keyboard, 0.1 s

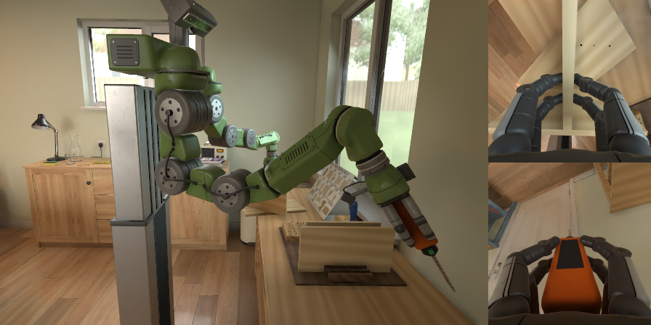R 348 247 522, 54 82 -19, 34 -1 94, 28, tips 18 -21 144, 18 23 145, -18 27 146, -18 -24 145. L 170 448 1650, 3 100 6, 85 1 -53, 7, tips 18 10 145, 18 -14 146, -18 -14 144, -18 10 144. Base. Camera 1362, 0 20 98, 100 -1 0

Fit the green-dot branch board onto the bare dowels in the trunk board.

R> w1 x15 ring 0 0 1 L> a1 f1 s3 x7
